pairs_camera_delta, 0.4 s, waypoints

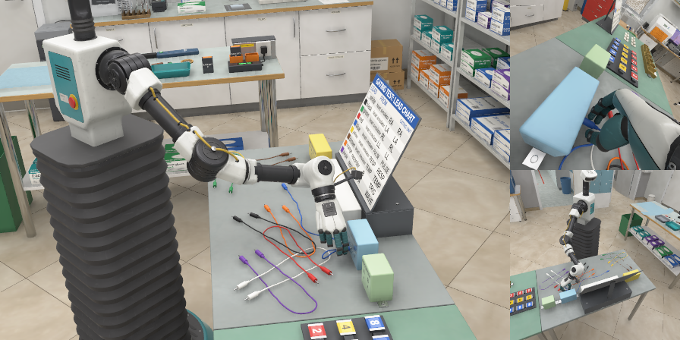R 237 216 1643, 18 88 45, 9 44 -90, 16, tips 15 31 124, 23 63 126, 6 62 125, -10 41 62, -22 40 56. Base. Camera 969, -6 -90 -44

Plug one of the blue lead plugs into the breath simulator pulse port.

position x=-2 y=+0 z=+0 rotation rx=-0.2 ry=-0.3 rz=-0.3 grip=-7 thumb thumb_x=+0 thumb_y=+5 thumb_z=+0 index index_x=+1 index_y=-6 index_z=+0 middle middle_x=+0 middle_y=-5 middle_z=+0 ring ring_x=+0 ring_y=-1 ring_z=+5 little little_x=+1 little_y=-1 little_z=+3 | base forward=+0 left=+0 turn_left=+0.0
